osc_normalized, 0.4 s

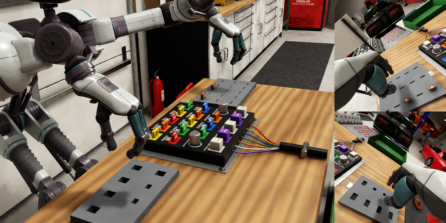R 804 -375 142, 0 0 -100, 99 11 0, 37, tips 22 30 153, 33 87 155, 9 86 154. L 721 360 150, 0 0 -100, -99 -11 0, 36, tips 21 -30 153, 34 -86 155, 9 -87 154. Base. Camera 1289 -915 525, -51 76 -39, 84 54 -4

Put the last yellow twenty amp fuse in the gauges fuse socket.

[0.000, 0.000, 0.000, 0.000, 0.000, 0.000, 0.38, 0.000, 0.000, 0.000, 0.000, 0.000, 0.000, 0.000, 0.000, 0.000, 0.001, 0.044, -0.031, -0.006, -0.001, -0.004, 0.39, 0.000, 0.000, 0.000, 0.000, 0.000, 0.000, 0.000, 0.000, 0.000, 0.000, 0.000, 0.000]
